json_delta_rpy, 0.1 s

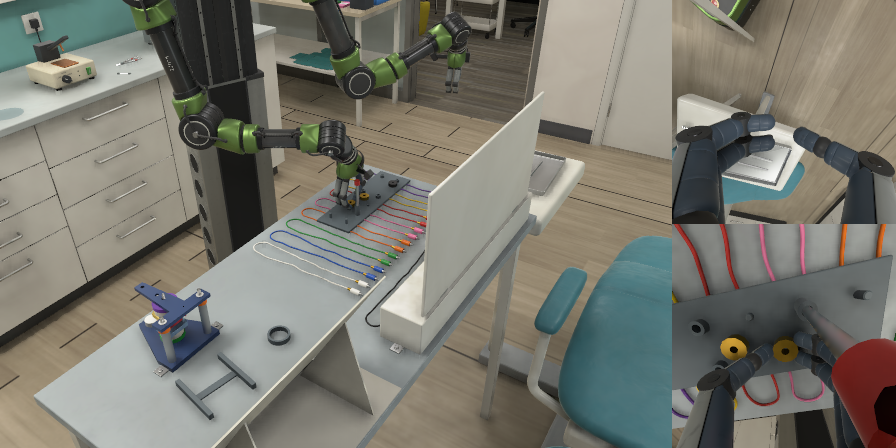R 328 174 25, 0 0 -100, 26 -97 0, 21, tips 0 -19 145, 12 19 146, -12 18 146. L 163 709 181, 0 0 -100, -60 80 -1, 17, tips 0 18 130, 12 -17 131, -12 -16 130. Base. Camera 1532 -634 909, -71 44 -55, 55 84 -3

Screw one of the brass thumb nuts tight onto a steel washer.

{"right": {"position": {"x": 0.0, "y": -0.1, "z": 0.8}, "grip": 0.04, "thumb": {"thumb_x": 0.0, "thumb_y": 5.2, "thumb_z": -2.3}, "index": {"index_x": 0.0, "index_y": -2.9, "index_z": -1.4}, "middle": {"middle_x": 0.0, "middle_y": -2.7, "middle_z": -1.4}}}
